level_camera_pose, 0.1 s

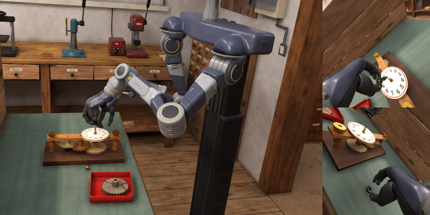R -205 720 1497, 0 100 0, -78 0 -63, 29, tips 15 25 124, 24 68 125, 6 69 125, -10 40 66, -21 39 59. L -212 599 1271, 0 100 0, 99 0 15, 14, tips 15 -32 124, 24 -60 126, 6 -62 125, -10 -43 56, -22 -42 51. Base. Camera 777, 3 38 93, 100 -9 0
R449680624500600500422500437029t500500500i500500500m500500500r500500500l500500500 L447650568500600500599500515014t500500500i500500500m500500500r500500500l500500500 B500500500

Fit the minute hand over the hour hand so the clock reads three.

Rr500500499l501500500 L445650574501600500597499524000t502488496i499506498m500504498l501501500
